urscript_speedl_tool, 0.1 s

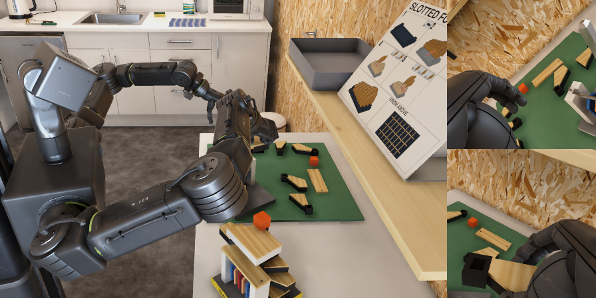R 111 511 874, -7 89 44, 99 0 17, 26, tips 13 18 104, 20 55 105, 5 59 105, -9 36 47, -18 35 42. L 0 561 1096, 14 99 0, -99 14 -2, 60, tips 13 -3 105, 20 -75 105, 5 -76 105, -9 -33 56, -18 -32 50. Base. Camera 1561, 1 53 85, 100 -1 0

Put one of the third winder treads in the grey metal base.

speedl(in_tool([0.094, -0.009, 0.088, 0.07, 0.02, -0.18]), a=5) # right
rq_move(219) # right
set_thumb([0.000, 0.000, 0.000]) # right
set_index([0.000, 0.000, 0.000]) # right
set_middle([0.000, 0.000, 0.000]) # right
set_ring([0.000, 0.000, 0.000]) # right
set_little([0.000, 0.000, 0.000]) # right
speedl(in_tool([0.000, 0.000, 0.000, 0.00, 0.00, 0.00]), a=5) # left
rq_move(63) # left
set_thumb([0.000, 0.000, 0.000]) # left
set_index([0.000, 0.000, 0.000]) # left
set_middle([0.000, 0.000, 0.000]) # left
set_ring([0.000, 0.000, 0.000]) # left
set_little([0.000, 0.000, 0.000]) # left
set_base([0.000, 0.000, 0.00])
